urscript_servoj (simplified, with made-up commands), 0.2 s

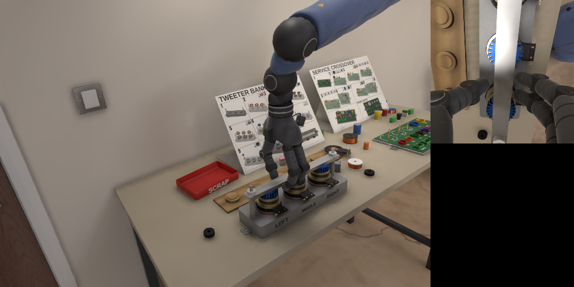R joints 120 15 -111 105 -69 24 10, 699 50 972, 0 1 -100, -98 18 0, 38, tips 0 -31 176, 15 29 178, -15 29 178. Torso joints 581. Base. Camera 296 594 1382, 71 -58 -40, -66 -74 -11
servoj([2.0857, 0.2632, -1.9454, 1.8402, -1.2107, 0.4161, 0.1663])
rq_move(191)
set_thumb([0.000, -0.031, 0.176])
set_index([0.015, 0.029, 0.178])
set_middle([-0.015, 0.029, 0.178])
set_torso([0.581])
set_base([0.000, 0.000, 0.0000])

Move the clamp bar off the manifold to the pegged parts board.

rq_move(225)
set_thumb([0.000, -0.020, 0.176])
set_index([0.015, 0.017, 0.178])
set_middle([-0.015, 0.017, 0.178])
set_base([0.000, 0.000, -0.0002])
